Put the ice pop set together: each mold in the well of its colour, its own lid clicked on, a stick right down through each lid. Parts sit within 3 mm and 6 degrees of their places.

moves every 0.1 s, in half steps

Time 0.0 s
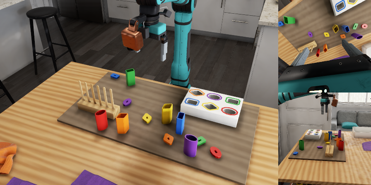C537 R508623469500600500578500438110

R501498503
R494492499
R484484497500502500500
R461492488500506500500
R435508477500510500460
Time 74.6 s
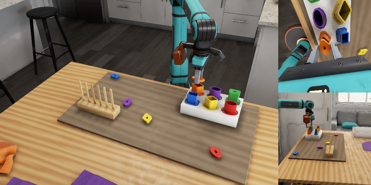C537 R562667491500600500456500410039

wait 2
R499508502505500509500
R499518502510500520500
R499524502514500527500
R499524502514500527500
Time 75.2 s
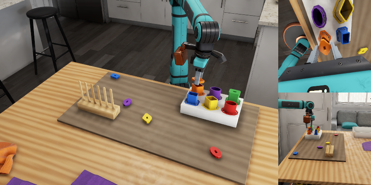C537 R561669491493600503456500410039

R498518504
R501512503
R504506502
R507502499
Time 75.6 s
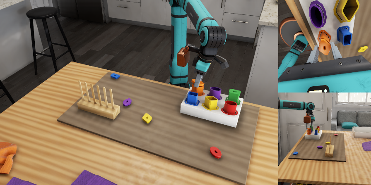C537 R561672491485599508456500410039

R510500498498500499500
R510500498498500495500
R507500499495500488500
R504502500491500482500
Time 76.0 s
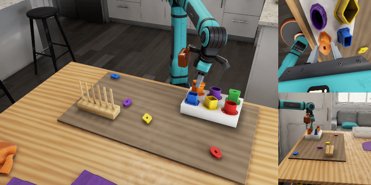C537 R563672490487599507456500410039

R502502501489500477500
R498502504487500476500
R496502505
R496504505494500490500
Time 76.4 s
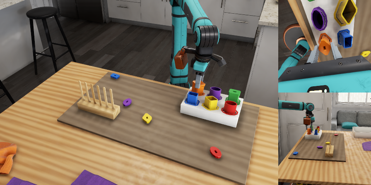C537 R563673490498600501456500410039

hold
hold
hold
hold
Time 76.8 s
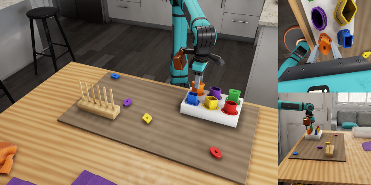C537 R562673490500600500456500410039

R501498503500500500510
R501498503500500500509
hold
hold
R499492502
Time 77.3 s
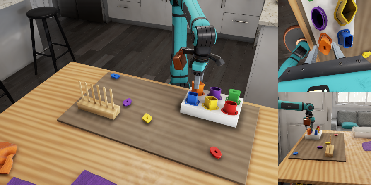C537 R562673490500600500456500410048

R499480502
R499472502
R501472503
R501478503
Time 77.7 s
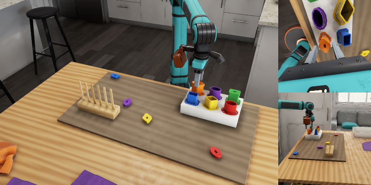C537 R562670490500600500456500410048

R502486501
hold
hold
R501496503
R501496503500500500465
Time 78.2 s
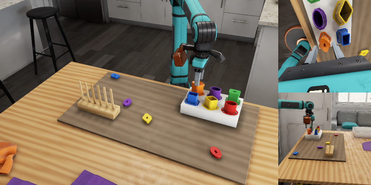C537 R562669490500600500456500410048

hold
hold
hold
R499502502
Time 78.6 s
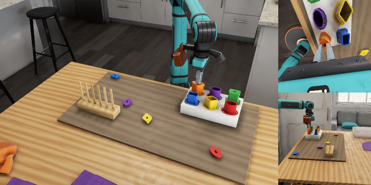C537 R562669490500600500456500410013

R501508503
R501516503
R501524503
R501526503
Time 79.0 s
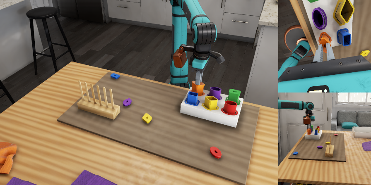C537 R562671490500600500456500410013

R499528502
R500532500
R502534501
R500536500
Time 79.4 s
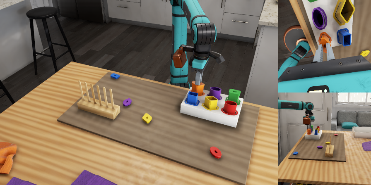C537 R562671491500600499456499410013

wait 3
R500518500
R499500502
R484480510
R463464522500502500500
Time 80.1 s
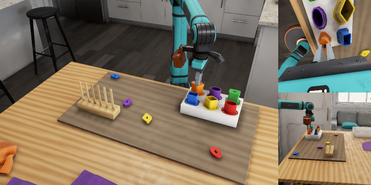C537 R561670491500600500456500410013

R429456541500504500500
R402458559500504500533
R382474569500506500500
R372486575
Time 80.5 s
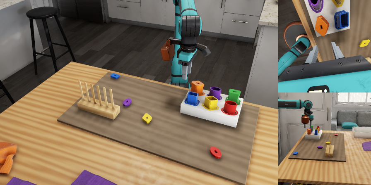C537 R547665499501600500454500411046

R368498578501506503500
R366504577501506503500
R366510577501506503500
R366514577501506503500
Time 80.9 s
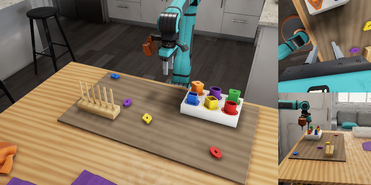C537 R527666510501600500451500413046

R366518577501506503500
R366520577501506503500
R366522577501506503500
R366526577501506503500
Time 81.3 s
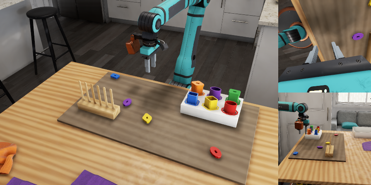C537 R507669521501600500449500414046

R366530577501506503500
R366532577501506503500
R369536576501506503500
R369540576501506503500
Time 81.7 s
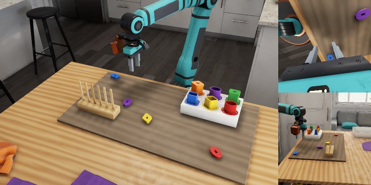C537 R488674533501600500446500416046

R372546575501506503500
R375552572501506503500
R388558565
R403560557
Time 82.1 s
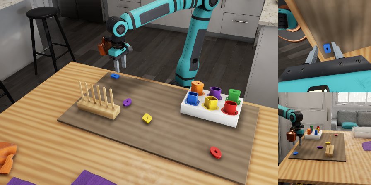C537 R470682543501600499444500417046

R431554542502502501500
R455546527
R478532514
R490520506
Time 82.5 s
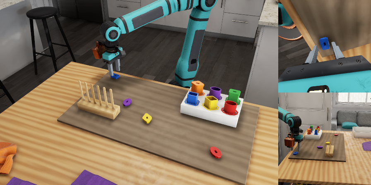C537 R462689547501600500443500418046

R496510503
R499506502
hold
hold
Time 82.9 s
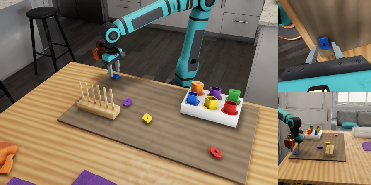C537 R462690547500600500443500418046

hold
hold
hold
hold
R504498500
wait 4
R503510499499498502500
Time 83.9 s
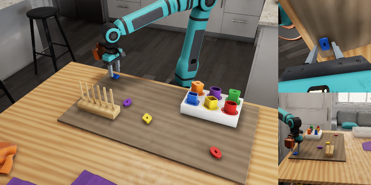C537 R462690547500600500443500418046

R504522500
R504528500499496502500
R502524501
R502518501
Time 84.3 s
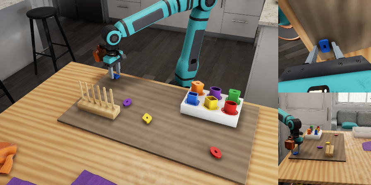C537 R463694547500600500444500417046

R502512501
hold
hold
hold
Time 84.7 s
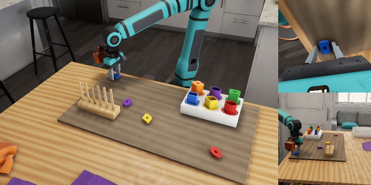C537 R463696547500600500445500417046

R502498501500500500460
R502498501500500500460
R502498501500500500460
R502498501500500500471
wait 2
R505488498
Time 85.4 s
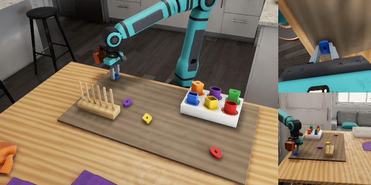C537 R463696547500600500445500417029

R510472494
R527450482500498500500
R550430462
R577420444500496500500
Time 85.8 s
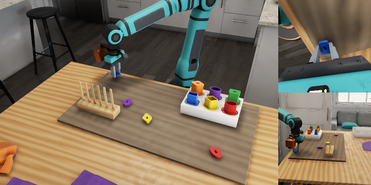C537 R466690545500600500445500416029

R596418427
R608426417498496499500
R615432411498496499500
R619438407499494497500
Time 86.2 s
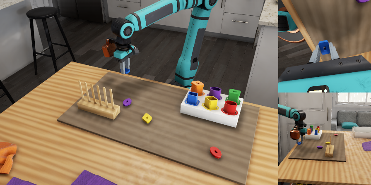C537 R480679533499600500447500415029

R622444406
R625448405499494497500
R625452405
R627456404498494499500
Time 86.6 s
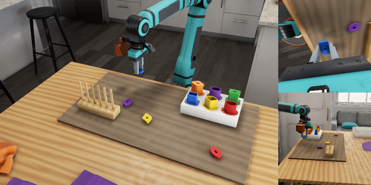C537 R498671519499600501449500414029

R627460404
R628464402499494497500
R628466402
R629470401499494497500
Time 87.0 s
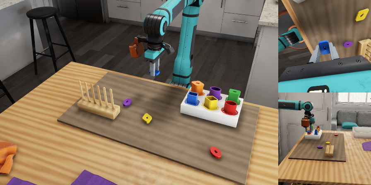C537 R516665504499600500451500413029

R629474401
R630480399498494499500
R630486399
R626496402499494497500
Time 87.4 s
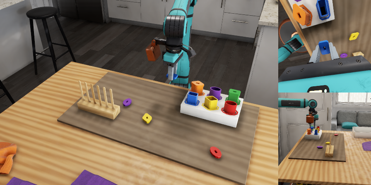C537 R535662488499600500454500411029

R620506410
R600518424499496497500
R574526445
R545528467
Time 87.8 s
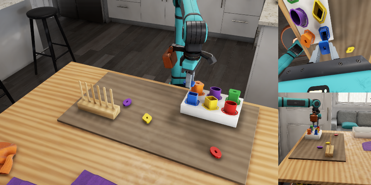C537 R551663476499600500455500410029

R524524483
R510518494
hold
hold
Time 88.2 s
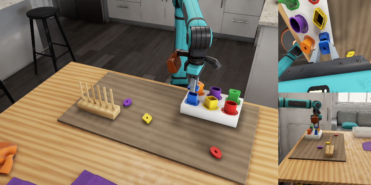C537 R553667473500600500456500410029

R501500503
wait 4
R498498504
hold
hold
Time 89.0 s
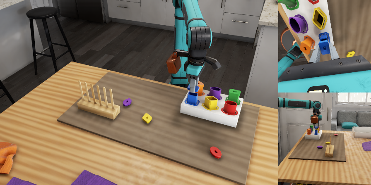C537 R553667474500600500456500410029

R499506502493500510500
R500516500487500518500
R500522500483500525500
R499524502484500523500
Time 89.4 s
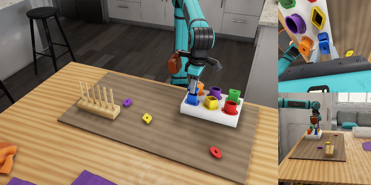C537 R553669473495600497456495411029

R499518502487500518500
R501512503
R505504503
R507502504
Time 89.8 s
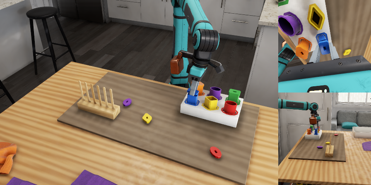C537 R553672473485598490457485411029

R511500505501500498500
R511500505504500493500
R509500504508500488500
R505502504513500482500
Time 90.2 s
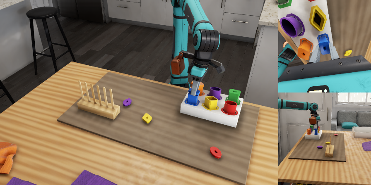C537 R555672474488599491456487411029

R501502503515500478500
R499502502515498478500
R496502500
R494504499506500492500
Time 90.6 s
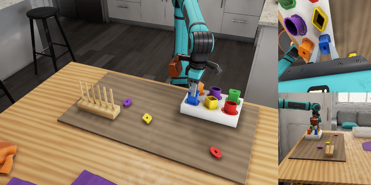C537 R555673474498600499456498410029

hold
hold
hold
hold
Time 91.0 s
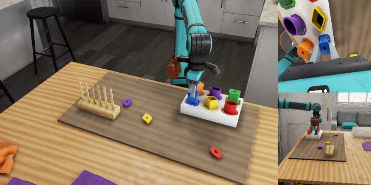C537 R554673473500600500456500410029

R499498502500500500510
R499498502500500500509
hold
hold
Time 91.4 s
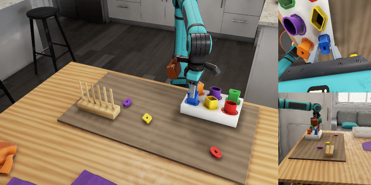C537 R554674473500600500456500410038

R501492503
R501480503
R501472503
R501470503
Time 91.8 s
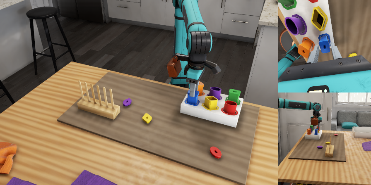C537 R554671473500600500456500410038

R499476502
hold
hold
hold
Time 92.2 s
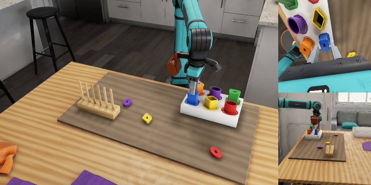C537 R554669473500600500456500410038

R501496503500500500475
hold
hold
hold
R501500503
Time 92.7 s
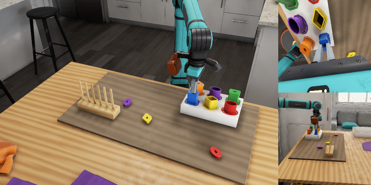C537 R554669473500600500456500410013

R501506503
R501512503
R499518502
R499524502
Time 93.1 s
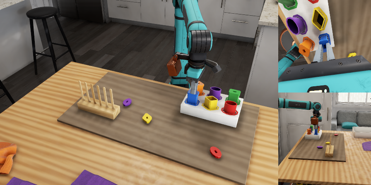C537 R554671473500600500456500410013

R499526502
R499532502
R499534502
R499536502
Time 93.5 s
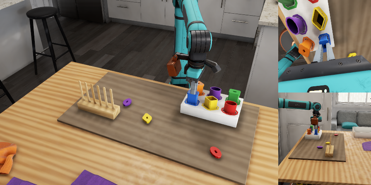C537 R554671474500600499456499410013

hold
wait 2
R499516502
R495496502
R472470506
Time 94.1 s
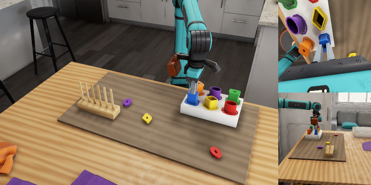C537 R554671474500600499456500410013

R445448513
R406442523
R377456529500500500540
R357484532500500500540
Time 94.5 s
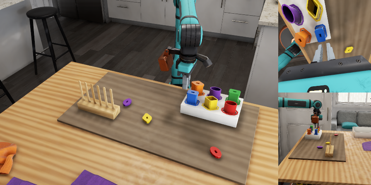C537 R543664476500600500456500410025

R346506532500500500540
R345524535499500502521
R345534535
R347546534
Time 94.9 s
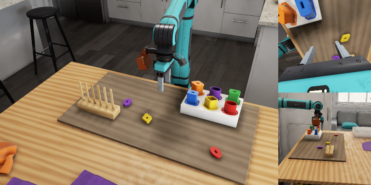C537 R523666480501600500456500410068

R348552532
R351562532
R355570531
R367576531
